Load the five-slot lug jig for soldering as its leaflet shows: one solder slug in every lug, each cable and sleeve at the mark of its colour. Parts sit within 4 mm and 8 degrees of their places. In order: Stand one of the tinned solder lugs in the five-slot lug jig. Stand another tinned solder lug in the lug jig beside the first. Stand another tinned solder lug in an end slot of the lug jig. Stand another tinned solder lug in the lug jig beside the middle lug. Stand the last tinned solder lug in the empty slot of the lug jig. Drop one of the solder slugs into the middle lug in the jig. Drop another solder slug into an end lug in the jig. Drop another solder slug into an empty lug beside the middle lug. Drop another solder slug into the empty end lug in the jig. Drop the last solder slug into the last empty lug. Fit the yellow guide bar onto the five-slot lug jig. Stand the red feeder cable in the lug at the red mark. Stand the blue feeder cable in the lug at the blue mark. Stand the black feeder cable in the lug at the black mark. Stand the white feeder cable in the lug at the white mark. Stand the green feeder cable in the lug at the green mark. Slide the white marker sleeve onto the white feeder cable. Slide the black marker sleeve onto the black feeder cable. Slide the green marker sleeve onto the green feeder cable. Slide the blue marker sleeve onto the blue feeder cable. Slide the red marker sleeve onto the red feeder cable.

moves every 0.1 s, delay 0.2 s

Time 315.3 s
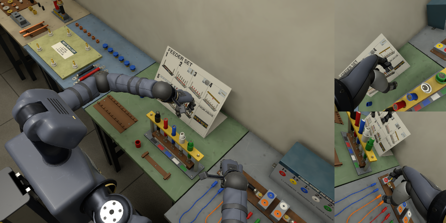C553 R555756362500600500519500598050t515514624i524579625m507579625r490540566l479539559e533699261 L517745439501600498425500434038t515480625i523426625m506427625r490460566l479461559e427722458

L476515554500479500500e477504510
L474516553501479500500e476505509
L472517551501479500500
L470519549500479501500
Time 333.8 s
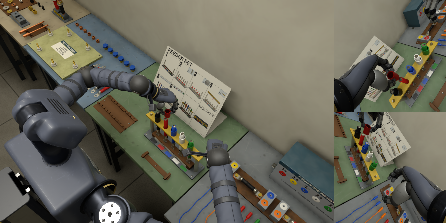C553 R541744377500600500519500598050t515514624i524579625m507579625r490540566l479539559e539694273 L500742431500600500405500468020t515471624i524436625m506436625r490457556l478458551e413722464

L494501493497500499500
L495502493
L497503495498500499500e497500501
L498505497
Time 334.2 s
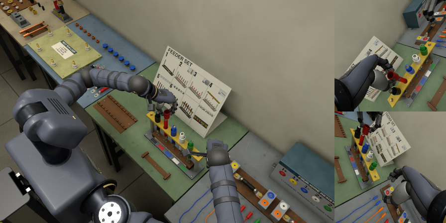C553 R541744377500600500519500598050t515514624i524579625m507579625r490540566l479539559e539694273 L499742429501600497405500468020t515471624i524436625m506436625r490457556l478458551e411723464

L499505499
L500505500
L500505500
L500504500
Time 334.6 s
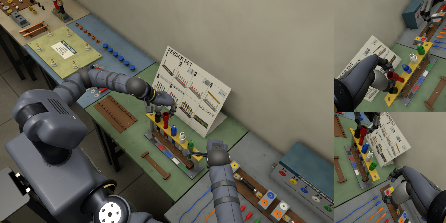C553 R541744377500600500519500598050t515514624i524579625m507579625r490540566l479539559e539694273 L498744428502600496405500468020t515471624i524436625m506436625r490457556l478458551e410724464

L500503500
hold
hold
hold
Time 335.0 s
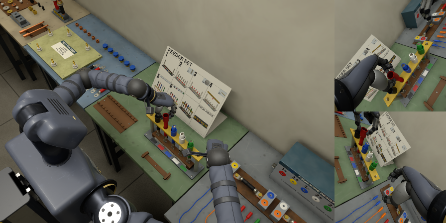C553 R541744377500600500519500598050t515514624i524579625m507579625r490540566l479539559e539694273 L498746428502600496405500468020t515471624i524436625m506436625r490457556l478458551e410725464

L499504500
L499508500
L499513500
L500517500
L500519499
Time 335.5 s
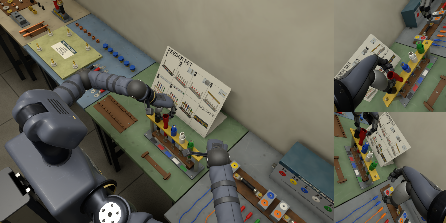C553 R541744377500600500519500598050t515514624i524579625m507579625r490540566l479539559e539694273 L498748428502600496405500468020t515471624i524436625m506436625r490457556l478458551e409727464

L500519499
L499516499
L499512500
L499509500
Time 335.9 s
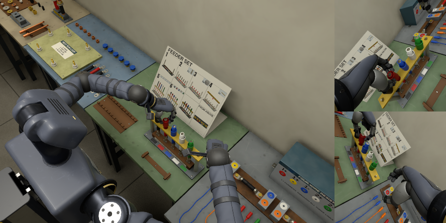C553 R541744377500600500519500598050t515514624i524579625m507579625r490540566l479539559e539694273 L498757428501600496405500468020t515471624i524436625m506436625r490457556l478458551e407731463

L500505500
L500502500t500487497i498508498
hold
hold
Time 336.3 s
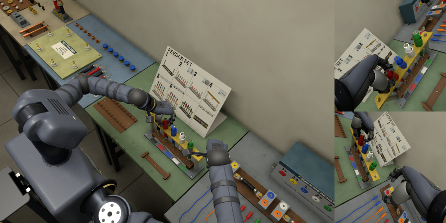C553 R541744377500600500519500598050t515514624i524579625m507579625r490540566l479539559e539694273 L498760428502600496405500468020t515471624i524436625m506436625r490457556l478458551e406732462

hold
Rt500496500i500504500m500504500 Lt501490497i499506498m500504499
Rt500490500i500510500m500510500 Lt501497499i500502499m500501499
Lt500501500i500499500m500499500
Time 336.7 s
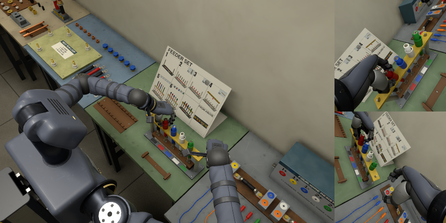C553 R541744377500600500519500598050t515514624i524579625m507579625r490540566l479539559e539694273 L498760428502600496405500468020t514471624i523437625m506436625r490457556l478458551e406732462

Lt500502500i500498500m500498500
Lt500503500i500497500m500497500
Lt500504500i500496500m500496500
Lt501511500i500488500m500488500r500500503l500502504
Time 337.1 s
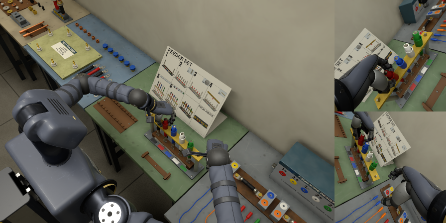C553 R541744377500600500519500598069t515505625i524589625m507589625r490540566l479539559e539694273 L498760428502600496405500468024t514473624i523435625m506434625r490457556l478458551e406732462

Lt501518500i500481500m500481500r500501504l500501503
Lt501516500i500484500r500502507l501502506
Lm500491500r500501504l501501504
Li500497500r500499504l500500503
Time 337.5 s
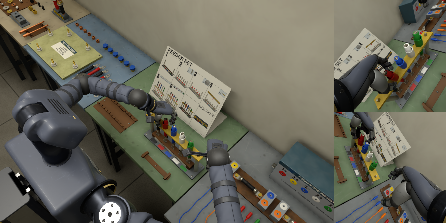C553 R541744377500600500519500598070t515504624i524589625m507589625r490540566l479539559e539694273 L498760428502600496405500468053t515487624i523419625m506418625r490458559l478460554e406732462

Lr500500502l500500502
Lr500500502
hold
R501499499 L500499500r500501501l501500501
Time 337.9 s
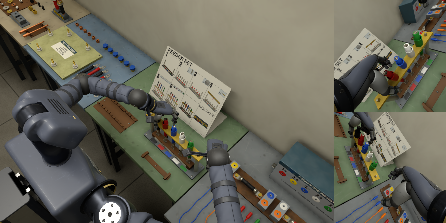C553 R541744377500600500519500598070t515504624i524589625m507589625r490540566l479539559e539694273 L498760428502600496405500468065t515494624i523414625m506413625r490459564l478461559e406732462

R505495495 L500492500r500501501
R510491489 L500484500
R516485482 L500476500r500500501
R520481478 L500470499
R521480477 L500461499
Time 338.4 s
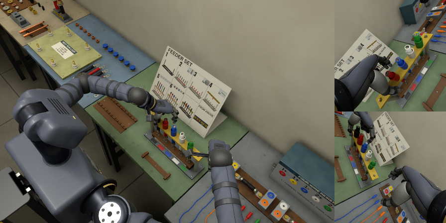C553 R544741374500600500519500598070t515504624i524589625m507589625r490540566l479539559e537695268 L498755428502600496405500468065t515494624i523414625m506413625r490460566l479461559e408729463

R520482479 L500455500e513474504
R516486484 L500454500e514471503
R511491489 L500456500
R506495495 L500462500
